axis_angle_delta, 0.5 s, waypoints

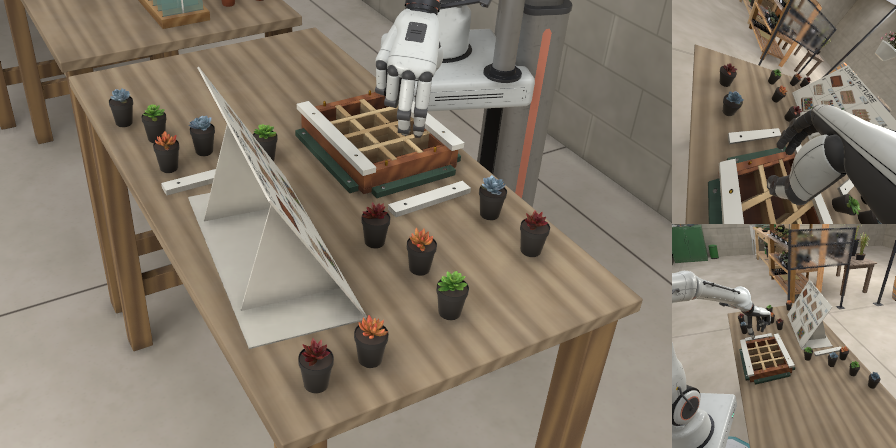R 232 520 121, 2 -1 -100, 39 92 0, 52, tips 22 29 177, 33 103 178, 9 103 178, -14 57 94, -31 56 84. Base. Camera 580 1884 914, -11 -79 -60, -99 13 1

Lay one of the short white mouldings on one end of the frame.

position: -0.3 7.7 -1.3; rotation: 0.01 0.03 1.00 32.3; gripper: 5.2; thumb: 0.0 0.0 0.0; index: 0.0 0.0 0.0; middle: 0.0 0.0 0.0; ring: 0.0 0.0 0.0; little: 0.0 0.0 0.0
base: 0.0 0.0 0.0
